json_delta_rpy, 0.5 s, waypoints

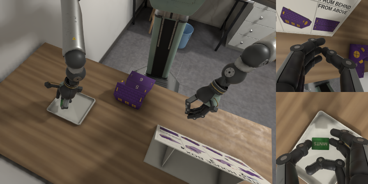R 697 -400 865, 27 -44 -86, -86 -52 -1, 36, tips 0 -31 145, 23 26 147, 0 23 148, -23 -21 98. L 612 200 958, 38 -34 -86, -15 -94 30, 0, tips 0 8 145, 23 -2 146, 0 -7 148, -23 -5 146. Camera 942 29 1577, -50 -10 -86, -28 96 5

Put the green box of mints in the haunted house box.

{"right": {"position": {"x": -104.3, "y": 144.9, "z": 81.0}, "rotation": {"roll": 0.9, "pitch": 1.2, "yaw": 22.7}, "grip": 0.17, "thumb": {"thumb_x": 0.0, "thumb_y": 6.2, "thumb_z": -1.3}, "index": {"index_x": 0.0, "index_y": -0.1, "index_z": 0.1}, "middle": {"middle_x": 0.0, "middle_y": -8.2, "middle_z": -2.1}, "ring": {"ring_x": 0.0, "ring_y": 0.1, "ring_z": 0.0}}, "left": {"position": {"x": -0.3, "y": 0.3, "z": 0.2}, "thumb": {"thumb_x": 0.0, "thumb_y": -3.1, "thumb_z": -1.2}, "index": {"index_x": 0.0, "index_y": 0.8, "index_z": -0.4}, "middle": {"middle_x": 0.0, "middle_y": 3.2, "middle_z": -1.0}, "ring": {"ring_x": 0.0, "ring_y": 0.0, "ring_z": -0.1}}}
